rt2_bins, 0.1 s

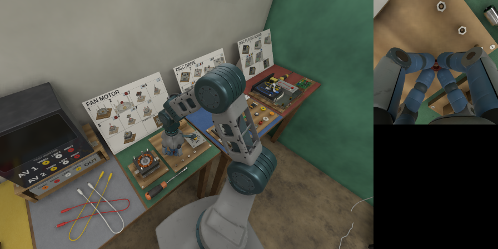R 462 28 843, 0 0 -100, -31 95 0, 13, tips 0 -15 158, 16 0 158, 0 16 158, -15 0 158. Base. Camera 14 134 1562, 62 -24 -75, -37 -93 0

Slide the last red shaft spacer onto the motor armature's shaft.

0 126 137 142 128 128 128 240 128 128 128 128 128 128 128 128 128 128 128 128 128 128 128
